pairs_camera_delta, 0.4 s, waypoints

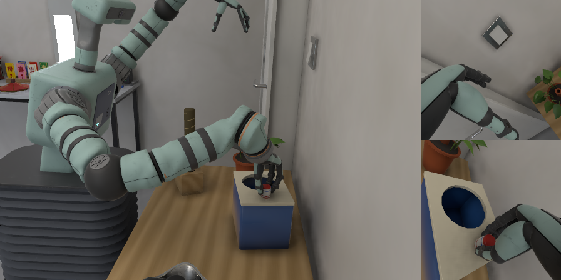R 133 115 868, -3 93 36, 78 -21 60, 15, tips 13 22 105, 18 50 106, 3 51 105. L 61 -345 1133, -1 93 36, -100 -2 3, 81, tips 13 10 103, 18 -89 104, 3 -90 105. Base. Camera 569, 1 -93 -36

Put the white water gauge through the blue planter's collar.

R: position x=+0 y=+0 z=+0 rotation rx=+0.3 ry=+0.1 rz=-0.3 grip=+5 thumb thumb_x=+0 thumb_y=-3 thumb_z=+0 index index_x=+0 index_y=+3 index_z=+0 middle middle_x=+0 middle_y=+3 middle_z=+0 | L: position x=+0 y=+0 z=+0 rotation rx=-0.1 ry=+0.0 rz=+0.0 | base forward=+0 left=-1 turn_left=+0.0
